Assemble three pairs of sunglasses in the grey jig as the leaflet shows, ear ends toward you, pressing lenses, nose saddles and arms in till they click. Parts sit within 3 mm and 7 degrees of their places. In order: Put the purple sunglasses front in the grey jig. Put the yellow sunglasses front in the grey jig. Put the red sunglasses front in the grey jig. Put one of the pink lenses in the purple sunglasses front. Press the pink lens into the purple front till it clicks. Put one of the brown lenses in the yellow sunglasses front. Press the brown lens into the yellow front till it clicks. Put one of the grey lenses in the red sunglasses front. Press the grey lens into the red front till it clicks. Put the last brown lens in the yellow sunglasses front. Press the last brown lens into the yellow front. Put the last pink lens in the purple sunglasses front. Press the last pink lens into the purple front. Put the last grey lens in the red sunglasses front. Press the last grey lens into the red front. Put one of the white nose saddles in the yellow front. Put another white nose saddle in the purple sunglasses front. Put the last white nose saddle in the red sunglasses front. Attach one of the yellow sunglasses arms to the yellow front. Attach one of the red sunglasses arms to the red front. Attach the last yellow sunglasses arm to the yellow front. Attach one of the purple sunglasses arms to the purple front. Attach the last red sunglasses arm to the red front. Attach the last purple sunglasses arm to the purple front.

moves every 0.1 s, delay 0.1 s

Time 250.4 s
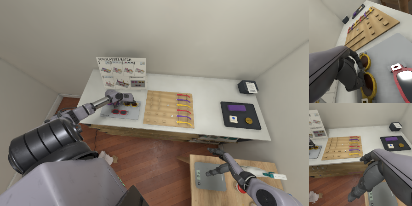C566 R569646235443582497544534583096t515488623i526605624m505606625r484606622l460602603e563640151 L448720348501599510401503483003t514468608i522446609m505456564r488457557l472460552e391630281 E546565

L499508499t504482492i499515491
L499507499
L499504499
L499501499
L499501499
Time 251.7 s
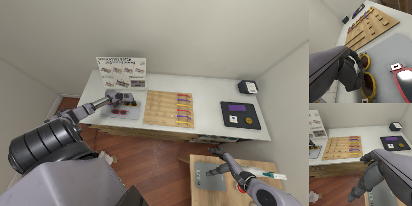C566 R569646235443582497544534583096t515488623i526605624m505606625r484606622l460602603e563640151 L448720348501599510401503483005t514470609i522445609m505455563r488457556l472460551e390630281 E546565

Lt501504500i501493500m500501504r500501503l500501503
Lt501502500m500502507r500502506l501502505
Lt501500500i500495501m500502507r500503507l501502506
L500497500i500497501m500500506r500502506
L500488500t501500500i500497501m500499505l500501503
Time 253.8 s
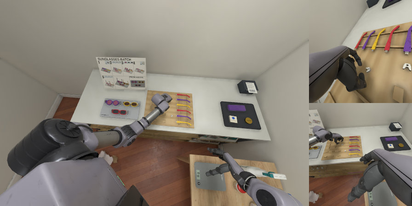C566 R569646235443582497544534583096t515488623i526605624m505606625r484606622l460602603e563640151 L530717344500600499430500429011t516472609i522435610m505456574r489460566l473463560e464649266 E546565

hold
L499501500
hold
hold
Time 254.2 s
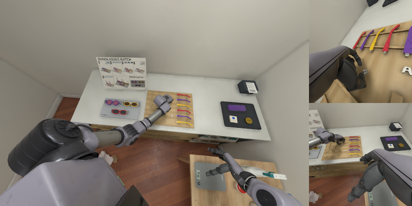C566 R569646235443582497544534583096t515488623i526605624m505606625r484606622l460602603e563640151 L532719344500600500430500429011t516472609i522435610m505456574r489460566l473463560e467648266 E546565

hold
hold
L500507501
L500513501
L499513501
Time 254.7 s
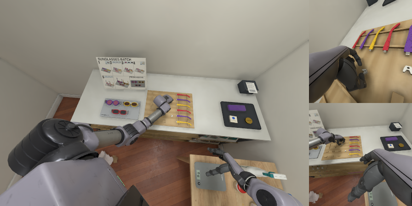C566 R569646235443582497544534583096t515488623i526605624m505606625r484606622l460602603e563640151 L532721344500600500430500429011t516472609i522435610m505456574r489460566l473463560e467648267 E546565

L499510500
hold
hold
hold
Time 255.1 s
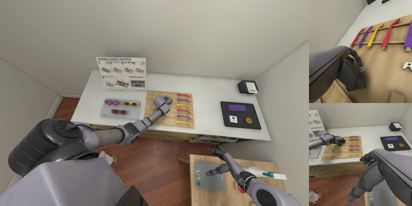C566 R569646235443582497544534583096t515488623i526605624m505606625r484606622l460602603e563640151 L531724344500600500430500429011t516472609i522435610m505456574r489460566l473463560e468648268 E546565

Lt500496500i500504500
Lt500495500i500505500
Li500505500
Lt500497500i500506500
Li500506500
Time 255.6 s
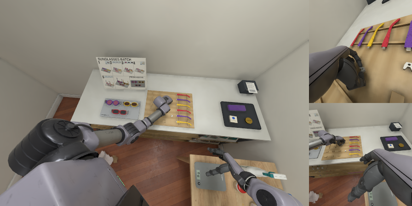C566 R569646235443582497544534583096t515488623i526605624m505606625r484606622l460602603e563640151 L531724344500600500430500429005t516468609i522440610m505456574r489460566l473463560e468648268 E546565

Lt500498500i500506500
L500501500t500500499i500502498
Lt501497497i500503496m500500498r500499498l500500498
Lm500500497r500500497
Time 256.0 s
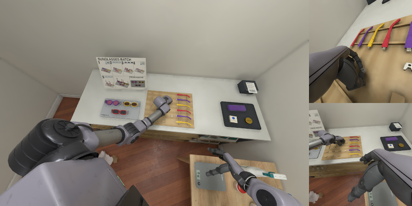C566 R569646235443582497544534583096t515488623i526605624m505606625r484606622l460602603e563640151 L532724344500600500430500429004t515468609i522443610m505456574r489460566l473463560e468648268 E546565

Lt501494498i500505498m500500497l500500497
Lm500500497r500500497
Li499506498m500500497r500500497l500500498
Lt501493498i500507497m500500497l500500498
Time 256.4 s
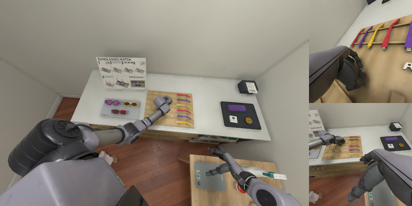C566 R569646235443582497544534583096t515488623i526605624m505606625r484606622l460602603e563640151 L532724344500600500430500429003t515468608i522443610m505456570r489460562l473463556e468648268 E546565

L500496500m500500497r500500497l500500498
L500488500t501494498m500500497l500500498
L491478500500495500500m500500497r500499497l500499498
L474470501500487500500t501495498m500500497l500499498
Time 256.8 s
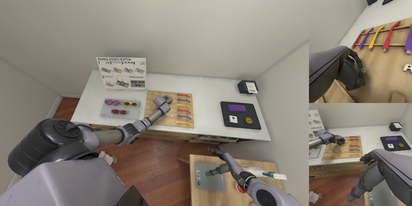C566 R569646235443582497544534583096t515488623i526605624m505606625r484606622l460602603e563640151 L531721344500600500431500428003t515467608i522443611m505456566r489460559l473463554e467648267 E546565

L457467501500479500500i500506496m500499498
L446468502500472500500r500499499l500499499
L439475502500466501500r500498499
L434487502499462501500l500499499
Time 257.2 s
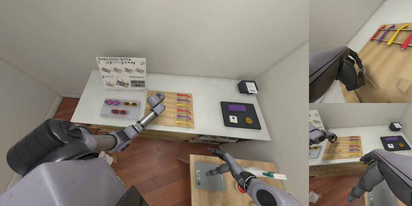C566 R569646235443582497544534583096t515488623i526605624m505606625r484606622l460602603e563640151 L512707345501600500459500409003t515468608i522443610m505455564r488458557l473461552e455652259 E546565

L431495503500459500500
L430499503500457501500r500500501
L430500503500456501500t501495498i500505497
L433500503500458501500
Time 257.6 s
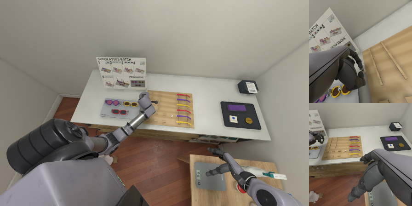C566 R569646235443582497544534583096t515488623i526605624m505606625r484606622l460602603e563639151 L483705345501600499519499402003t515468609i522444610m505455564r488457557l472461551e440654255 E546565

L432500503500458501500
L431500503500457501500
L429500503500456501500
L430500503499457502500
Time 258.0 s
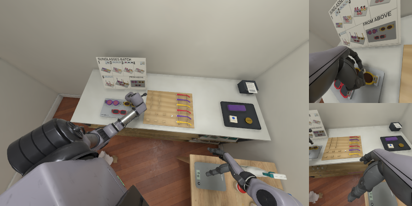C566 R569646235443582497544534583096t515488623i526605624m505606625r484606622l460602603e563639151 L454705346501600500573499432003t515468609i522444610m505455564r488457557l472461551e426652261 E546565

L431502503499458501500
L432506503499460501500
L433514502499463501500
L440523503499470501500
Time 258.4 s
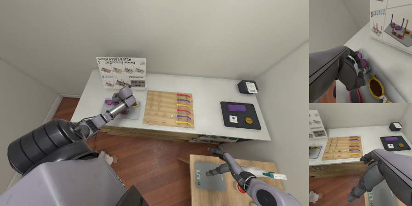C566 R568646235443582497544534583096t515488623i526605624m505606625r484606622l460602603e563639151 L425707347501600500599499485003t515468609i522444610m505455564r488457557l472461551e410645272 E546565

L451525502500478501500
L465520501500485501500
L480512500500491501500
L492505500500496500500
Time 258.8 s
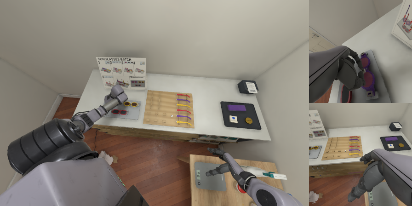C566 R569646235443582497544534583096t515488623i526605624m505606625r484606622l460602603e563640151 L406716348500600500599500515003t515468609i522444610m505455564r488457557l472460551e404640279 E546565

L498501500
hold
hold
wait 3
L499502500507497497500
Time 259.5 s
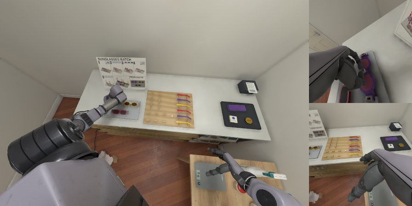C566 R569646235443582497544534583096t515488623i526605624m505606625r484606622l460602603e563640151 L405717348500600500599500517003t515468609i522444610m505455564r488457557l472460551e404639280 E546565

L497504500513494495500
L496504499510496496500
L499503500
L501502501
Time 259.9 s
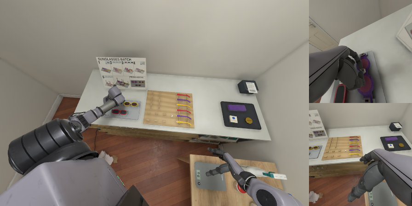C566 R568646235443582497544534583096t515488623i526605624m505606625r484606622l460602603e563640151 L404718348505599512597493521003t515468609i522444610m505455564r488457557l472460551e399638277 E546565

L500503500
L500503500
L500503500
hold
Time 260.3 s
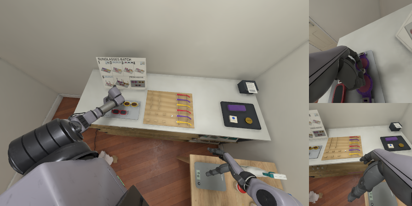C566 R569646235443582497544534583096t515488623i526605624m505606625r484606622l460602603e563640151 L404719349505599513597492521003t515468609i522444610m505455564r488457557l472461551e400638277 E546565

hold
hold
L500501500t502491496i499509495m500500502r500501501l500500501
L500502500t503485493i499514491
L500503500t504482491i499516489m500500501r500500499
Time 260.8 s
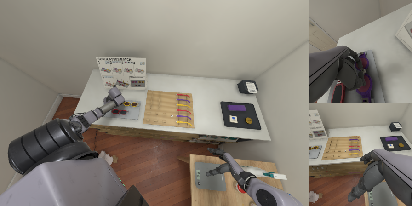C566 R569646235443582497544534583096t515488623i526605624m505606625r484606622l460602603e563640151 L404720349505599513597492521003t515468608i522444610m505455565r488458558l472461552e400638277 E546565

L500505500i499517489m500500498l500500499
L500506499l500499499
L501507499
L501507499
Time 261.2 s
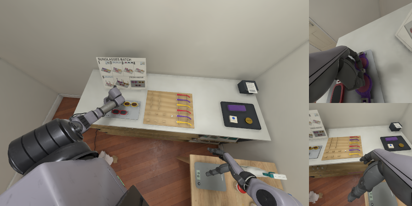C566 R569646235443582497544534583096t515488623i526605624m505606625r484606622l460602603e563640151 L404721349505599513597492521003t514467608i522444610m505455563r488458556l472460551e401639277 E546565

L500508499t504482492
hold
L501507498
L501504498
L501501498
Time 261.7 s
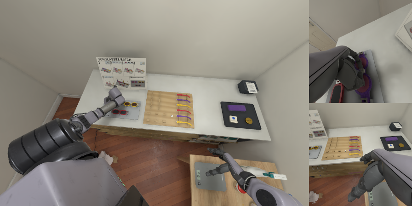C566 R568646235443582497544534583096t515488623i526605624m505606625r484606622l460602603e563640150 L404721349505599514597492521003t514467607i522444610m505455563r488458556l472460551e401639277 E546565

hold
hold
hold
L500501499t502491496i499509495
L500500499t500500499i500501500
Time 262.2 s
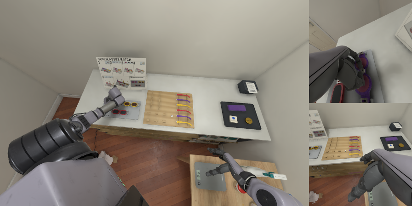C566 R569646235443582497544534583096t515488623i526605624m505606625r484606622l460602603e563640151 L404720349505599513597492521003t514467608i522444610m505455563r488458556l472460551e401639277 E546565

Lt500501500i500499500
hold
Lt500502500i500498500
Li500498500
Lt500505500i500495500
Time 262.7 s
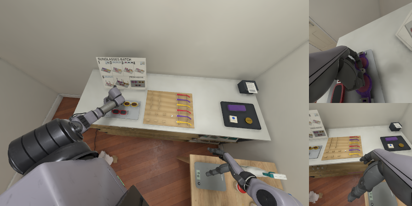C566 R569646235443582497544534583096t515488623i526605624m505606625r484606622l460602603e563640151 L404720349505599513597492521005t514469608i522442610m505455563r488458556l472460551e401639277 E546565

Lt501503500i501494499m500501505r500501504l500502503
Lt501501500i500496499m500500506r500502506l500501504
L500496500m500500506r500502507l500501504
L500488500t501501500i500498500m500500506r500501505l500501505
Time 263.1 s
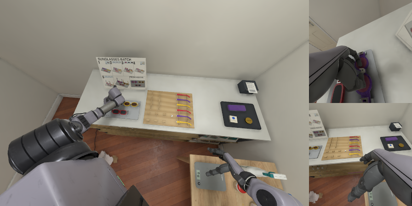C566 R569646235443582497544534583096t515488623i526605624m505606625r484606622l460602603e563640151 L404720349505599513597492521010t515471608i522437610m505456568r489459561l473461554e401639277 E546565

L507480500500505500500m500501505r500500504
L524477500499518502500r500500502l500501503
L542481500499529503500
L556488500498536503500
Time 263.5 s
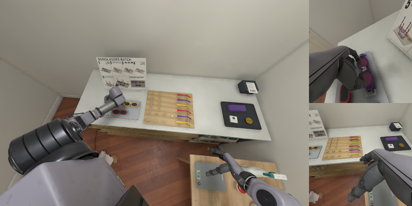C566 R568646235443582497544534583096t515488623i526605624m505606625r484606622l460602603e564640151 L411712349505599512600494504012t515472608i523435610m505457574r489460566l473462559e397637275 E546565

L560494500498535503500
L561498501499528503500
L555500500500519502500
L541501500500513501500
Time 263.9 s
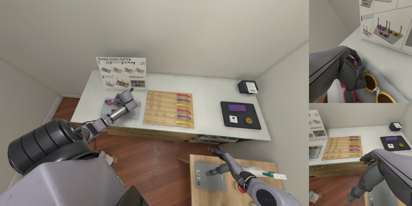C566 R569646235443582497544534583096t515488623i526605624m505606625r484606622l460602603e563640151 L436709349505600506591498460012t515472608i523435610m505457574r489460566l473462559e411646267 E546565

L525501500500508500500
L511500500
L503500500500501500500
hold
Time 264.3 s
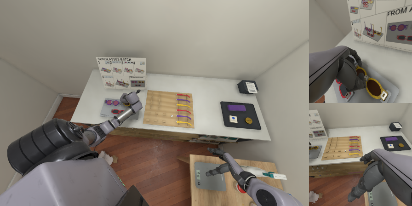C566 R569646235443582497544534583096t515488623i526605624m505606625r484606622l460602603e563640151 L446709348505600506587498451012t515472608i523435610m505457574r489460566l473462559e421650265 E546565

hold
B500498498
B501488492
B502473483
